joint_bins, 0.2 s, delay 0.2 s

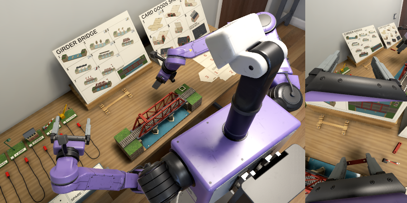R joints 112 34 67 109 68 63 28, 528 -34 122, 38 26 -89, 56 -83 0, 57. L joints 21 0 -125 138 22 129 -101, 428 382 282, 90 -43 -9, -43 -83 -36, 94. Torso joints 738. Base. Camera -117 315 964, 53 -25 -81, -53 -84 -9

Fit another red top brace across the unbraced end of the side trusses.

129 134 133 130 146 130 90 123 128 128 128 128 128 128 128 255 128 128 128 128
